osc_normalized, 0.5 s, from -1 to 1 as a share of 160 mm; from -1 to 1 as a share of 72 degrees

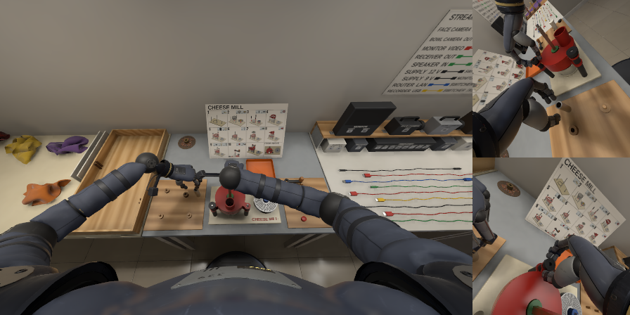R 471 29 989, 0 1 -100, 100 -5 0, 28, tips 16 26 124, 24 69 125, 6 69 125, -10 41 57, -22 41 52. L 442 202 963, 0 0 -100, -18 98 0, 29, tips 15 -24 124, 24 -69 125, 7 -69 125, -10 -40 66, -21 -39 60. Base. Head 0 54. Camera 123 1 1626, 58 0 -81, 0 -100 0

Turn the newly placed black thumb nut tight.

[-0.006, -0.002, -0.006, -0.003, -0.004, 0.760, 0.35, 0.001, -0.014, 0.001, 0.000, 0.000, 0.000, 0.000, 0.000, 0.000, 0.001, 0.004, 0.021, 0.000, -0.009, 0.030, 0.000, 0.000, 0.000, 0.000, 0.000, 0.000, 0.38, 0.000, 0.000, 0.000, 0.000, 0.000, 0.000, 0.000, 0.000, 0.000, 0.000, 0.000, 0.000, 0.000, 0.000, 0.000, 0.000, 0.000, 0.000, 0.000, 0.000]
